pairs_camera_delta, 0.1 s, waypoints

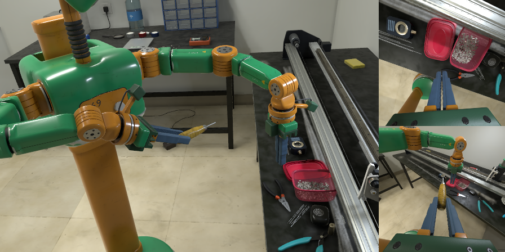R -19 26 769, 75 13 65, 55 44 -71, 19. L 256 93 918, 12 84 54, 33 48 -82, 3. Camera 661, -9 -85 -52

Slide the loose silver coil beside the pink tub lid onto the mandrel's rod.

R: position x=-29 y=-8 z=-18 rotation rx=+7.4 ry=-3.0 rz=+0.9 grip=-19 | L: position x=-48 y=-38 z=-31 rotation rx=-0.5 ry=-13.8 rz=+6.6 grip=-3
